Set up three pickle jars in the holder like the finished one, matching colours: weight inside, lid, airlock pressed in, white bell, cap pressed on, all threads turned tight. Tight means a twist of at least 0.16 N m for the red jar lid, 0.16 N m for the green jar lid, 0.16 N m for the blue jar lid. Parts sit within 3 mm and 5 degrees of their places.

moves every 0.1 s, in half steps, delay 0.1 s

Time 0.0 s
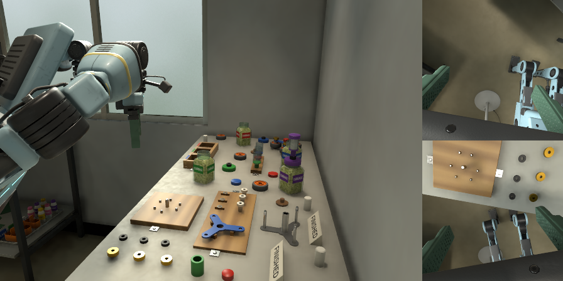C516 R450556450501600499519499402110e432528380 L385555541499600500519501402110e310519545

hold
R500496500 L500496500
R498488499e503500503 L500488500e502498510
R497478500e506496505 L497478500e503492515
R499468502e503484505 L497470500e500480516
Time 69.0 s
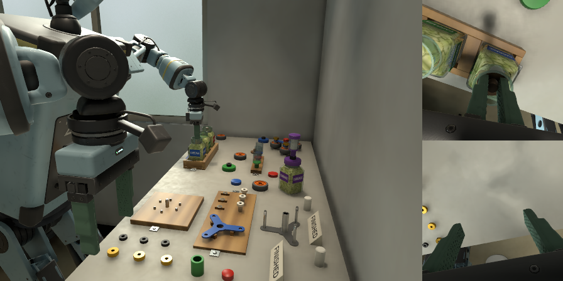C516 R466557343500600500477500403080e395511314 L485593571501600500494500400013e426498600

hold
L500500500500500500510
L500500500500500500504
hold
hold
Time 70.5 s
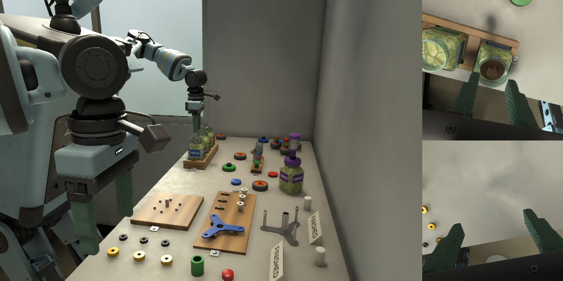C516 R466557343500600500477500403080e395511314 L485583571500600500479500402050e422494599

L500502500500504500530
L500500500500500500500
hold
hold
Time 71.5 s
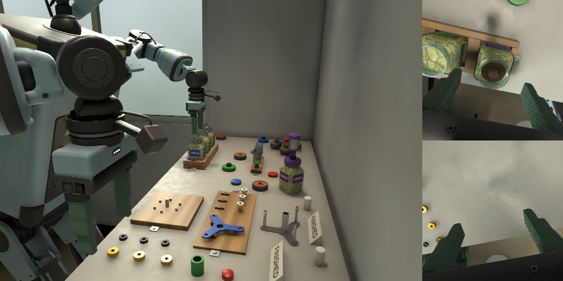C516 R465557344500600500476500403080e394511315 L486583572500600500476500403080e423494601

B495518488
B493521486
B493524483
B492527481
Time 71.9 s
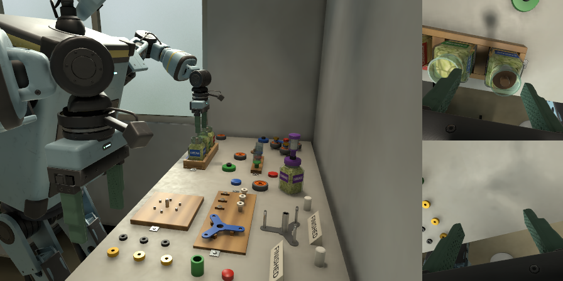C516 R459557351500600500472500404080e386511326 L490583577500600500472500404080e430494610

B491530479
B491532478
B491534476
B490535475
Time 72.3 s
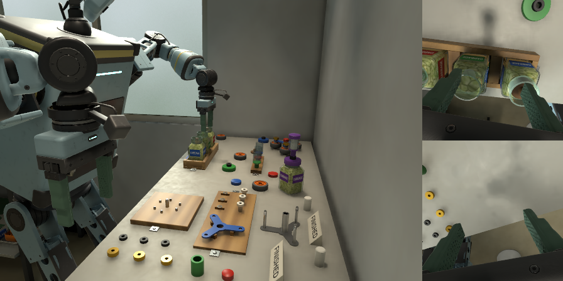C516 R451556361500600500466500406080e376511341 L498583585500600500465500406080e439494621

B489537474
B489538474
B489538474
B489538473
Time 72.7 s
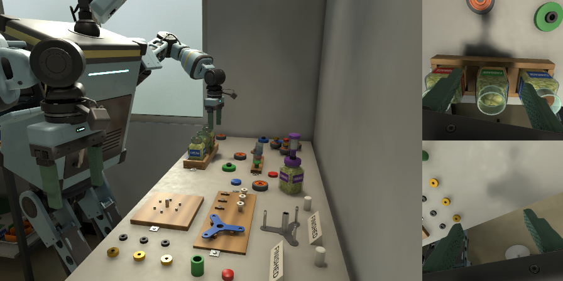C516 R442556374500600500458500409080e366511360 L507583594500600500458500409080e451494634

B490539473
B490539473
B490537474
B490535475
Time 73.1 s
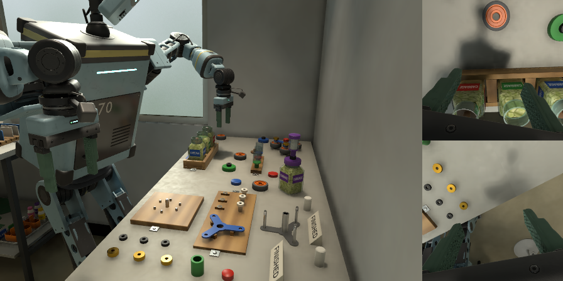C516 R434556388500600500451500413080e358511380 L517583601500600500451500413080e465494646

B490534476
B490532478
B491530479
B492528481
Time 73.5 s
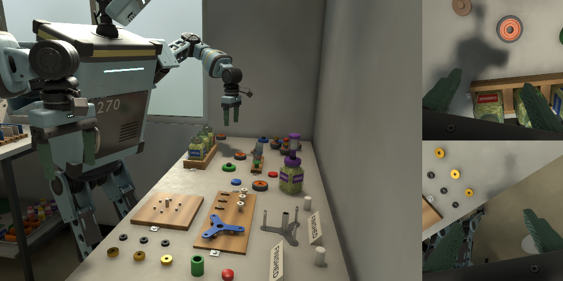C516 R428556400500600500445500417080e352511398 L526583607500600500445500417080e477494656

B493525482
B494522484
B494519487
B495515490
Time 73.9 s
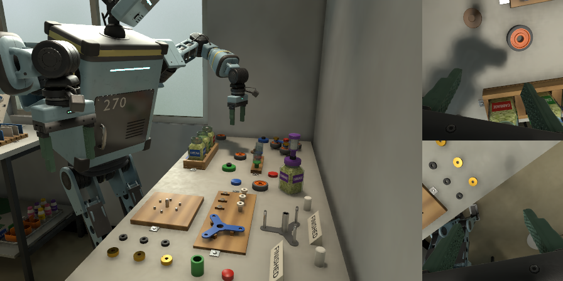C516 R425556408500600500441500419080e349511408 L532583611500600500441500419080e484494661

B496512492
B498508494
B499505497
hold
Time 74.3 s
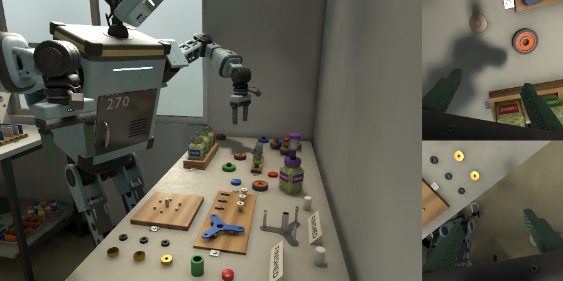C516 R424556413500600500439500420080e347511415 L535583613500600500439500421080e490494664

hold
hold
L527508510500480500497
L561518520498456498497
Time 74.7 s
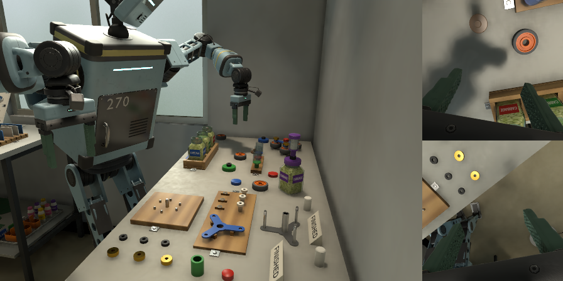C516 R424557412500600500439500420080e347511415 L537584613500600500444500417079e491494664

L594526528495434488500
L616530535492418475500
L625532544496410468500
L627532546500410466500
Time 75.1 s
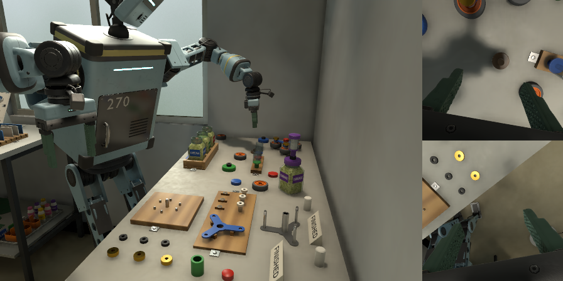C516 R424556412500600500439500420080e347511415 L560590621515599501498501400077e497502662

L629532546506410468500
L623532548508412474500
L609530545507418484500
L596526540504426494500
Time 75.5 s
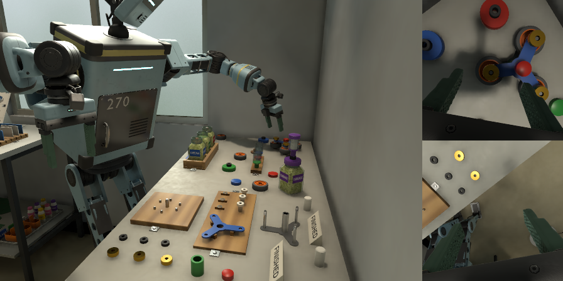C516 R424557412500600500439500420080e347511415 L584596630527595517553500415077e505515658

L576522531502440498500
L557518522500454498500
L535510514500470498500
L514504505502488500500
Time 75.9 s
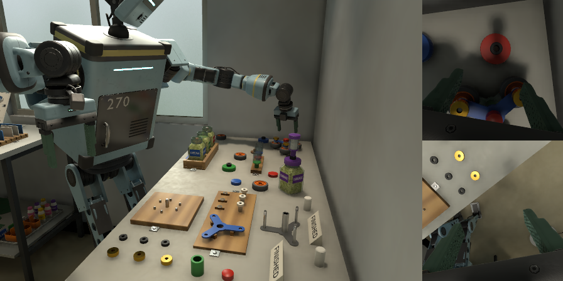C516 R424557412500600500439500420080e347511415 L600601636518594528584500446077e517535643

hold
hold
L502502504
L511516517e504500492
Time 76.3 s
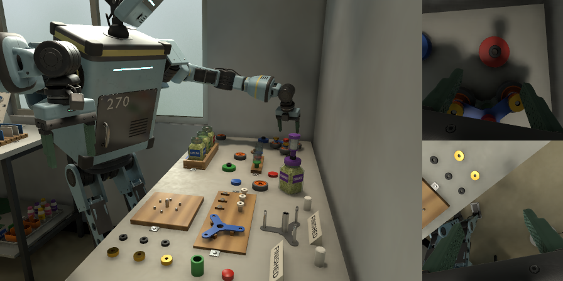C516 R424556412500600500439500420080e347511415 L600601637518594529585500447077e517535642

L520532531
L525542542
L525548544
L518548531500500498500
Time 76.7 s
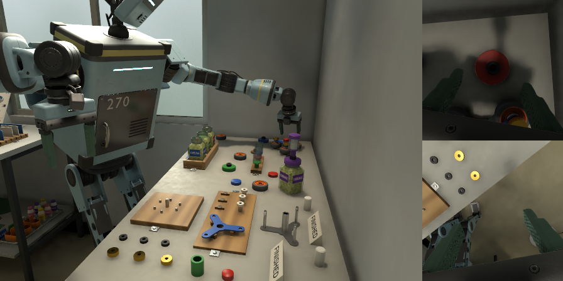C516 R424557412500600500439500420080e347511415 L605610645518594529584500446077e521540636

L509546515
L504542506
L502534502
L500518500
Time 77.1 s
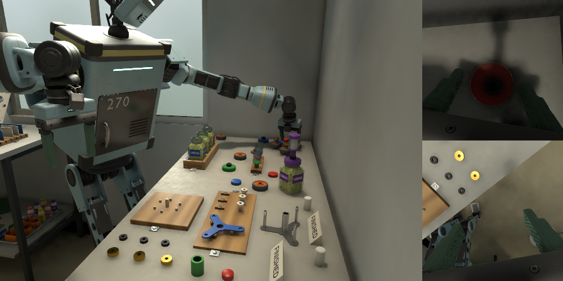C516 R424557412500600500439500420080e347511415 L606619647519594529584500446077e522544630

hold
L500500500
L500500500500500500470
hold
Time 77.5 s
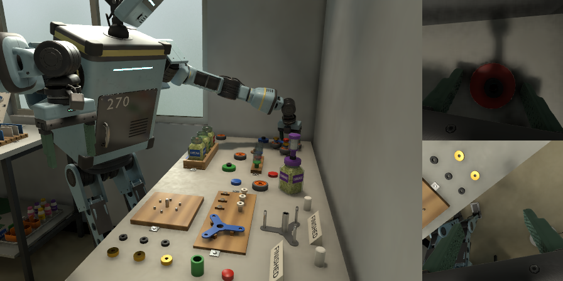C516 R424556412500600500439500420080e347511415 L606620647519594529584500446077e522545629

hold
hold
hold
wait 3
L498470500
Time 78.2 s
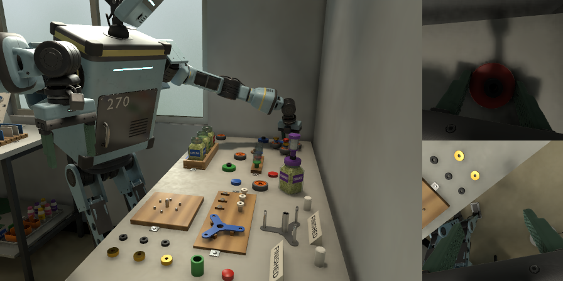C516 R424557412500600500439500420080e347511415 L606620647519594529584500446056e522545629

L494436498
L482410495
L471400488
L449414479
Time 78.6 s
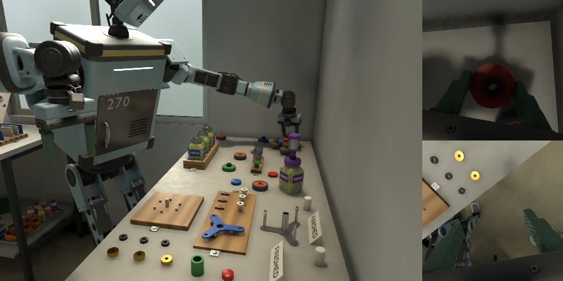C516 R424556412500600500439500420080e347511415 L604605646519594529584500446056e518535642

L430440469
L410468460
L393492455500500502500
L381506450
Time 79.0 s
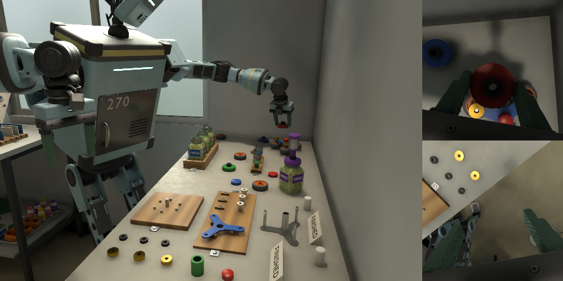C516 R424557412500600500439500420080e347511415 L590594640519594529584499446056e510524653

L377510448
L379510448e469454522
L383510451e475466514
L400508458
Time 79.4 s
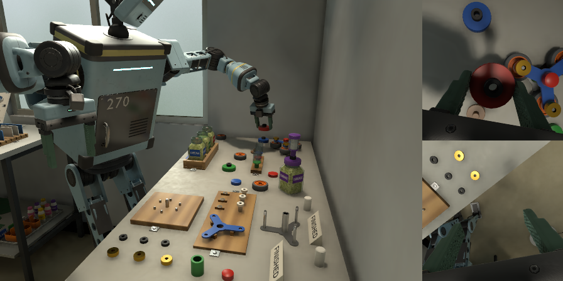C516 R424556412500600500439500420080e347510415 L561595628519594529584499446056e501508661

L424510467
L457502479
L480504493
hold
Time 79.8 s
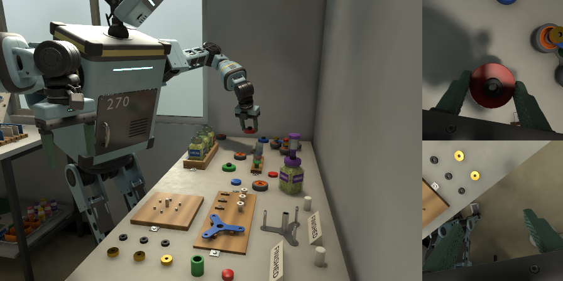C516 R424556412500600500439500420080e347511415 L547596622519594529584499446056e500505661

hold
hold
B499499504
B497496515
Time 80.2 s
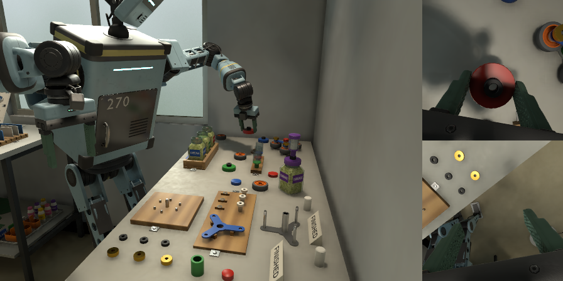C516 R424557412500600500439500420080e347511415 L547596622518594529584500446056e500505661

B494492531
B492489547
B490486558
B488483565
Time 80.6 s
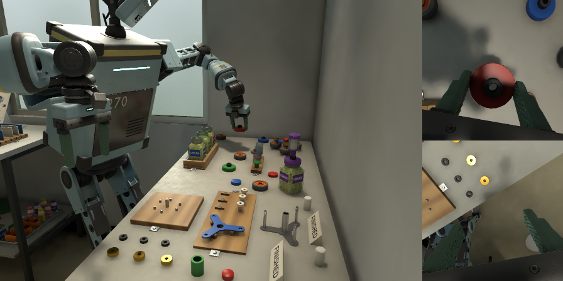C516 R437556414500600500451500413080e360511407 L531596638514594531591500458056e478505671

B488482568
B488483567
L501500498502500501500 B489485561
B491487552
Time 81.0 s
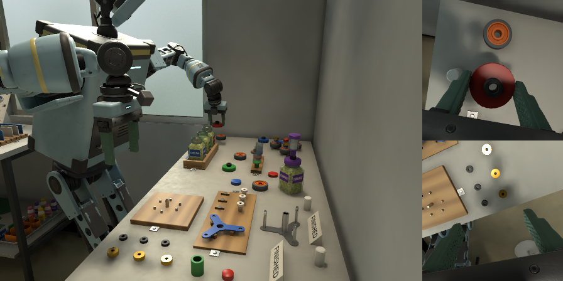C516 R454557420500600500469500405080e381511397 L502596658508594533597500477056e444505680

B493490539
B496494522
hold
hold
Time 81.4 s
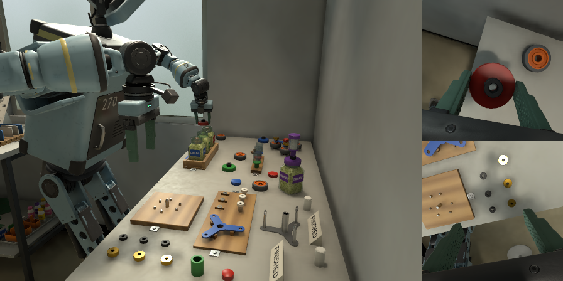C516 R461557423500600500476500403080e389511395 L490596664505594534599500485056e431506681

hold
hold
hold
hold
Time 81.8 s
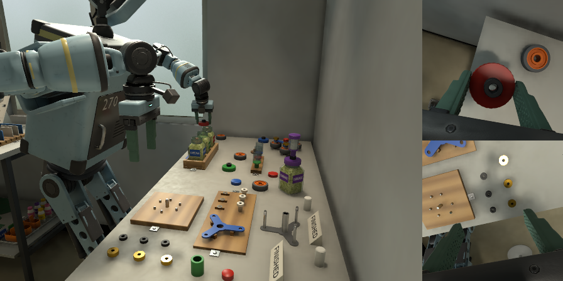C516 R461556423500600500476500403080e389511395 L490596664505594534599500484056e432506681

hold
L511490479500518500500
L521478455500540500500
L534464430500562500500
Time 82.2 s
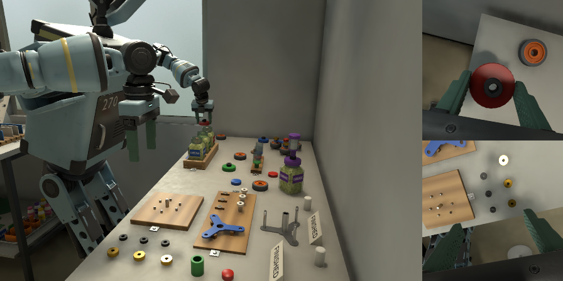C516 R461556423500600500476500403080e389511395 L493594659510594533595500470056e432506681

L540456413500576500500
L544454406500580500500
L540456408500576500500
L526464423500560500500
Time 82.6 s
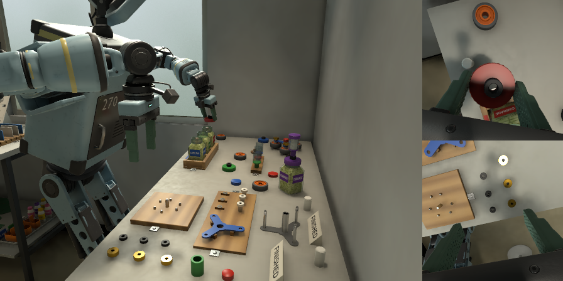C516 R461557423500600500476500403080e389511395 L502584639526594522564500423056e436511681

L512470437500546500500
L499476441500548500500
L489480438500558500500
L488488453500560500500
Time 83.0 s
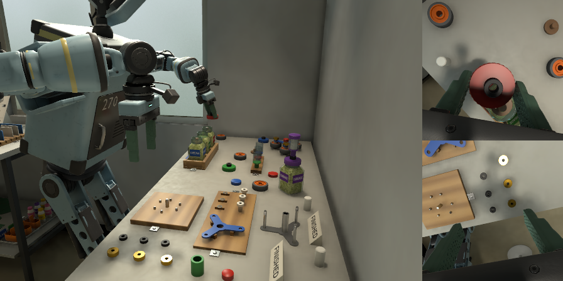C516 R461557423500600500476500403080e389511395 L502579625533594510529501404056e438514680

L492496471500554500500
L493504478500546500500
L491508478499540502500
L490512479499540502500
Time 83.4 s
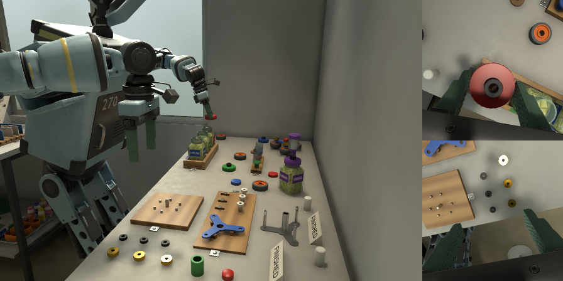C516 R461557423500600500476500403080e389511395 L500579619534594498493500400056e436510681

L491518482500540500500
L493528487500532500500
L495532493498522499500
L497522496
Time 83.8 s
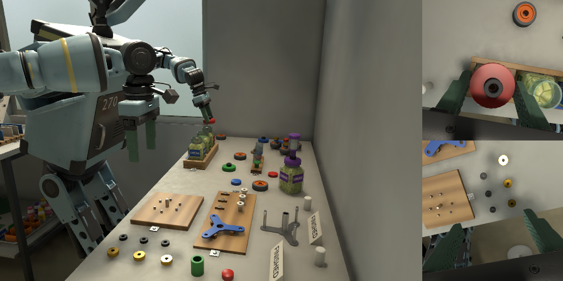C516 R461557423500600500476500403080e389511395 L498584616532594489469500405056e435510681

L498506499500502500500
hold
hold
L500500500
L497502501
